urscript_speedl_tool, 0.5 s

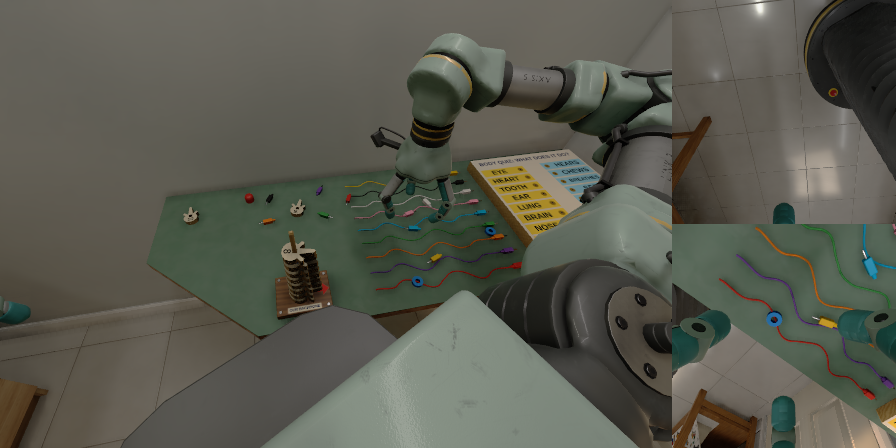R 148 388 368, 3 100 -2, 93 -2 37, 75, tips 0 -46 146, 40 23 146, -40 23 147. L -381 257 55, 0 100 0, 83 0 56, 142, tips 0 82 147, 71 -41 147, -71 -41 147. Base. Head -34 50. Camera 597, 0 77 64, 100 0 0

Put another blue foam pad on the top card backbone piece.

speedl(in_tool([-0.018, 0.211, 0.118, 0.01, 0.02, -0.69]), a=5) # right
rq_move(120) # right
set_thumb([0.000, 0.000, 0.000]) # right
set_index([0.000, 0.000, 0.000]) # right
set_middle([0.000, 0.000, 0.000]) # right
speedl(in_tool([0.000, 0.001, 0.000, 0.00, 0.00, 0.00]), a=5) # left
rq_move(0) # left
set_thumb([0.000, 0.000, 0.000]) # left
set_index([0.000, 0.000, 0.000]) # left
set_middle([0.000, 0.000, 0.000]) # left
set_base([0.000, 0.000, 0.000])
set_head([0.00, 0.00])
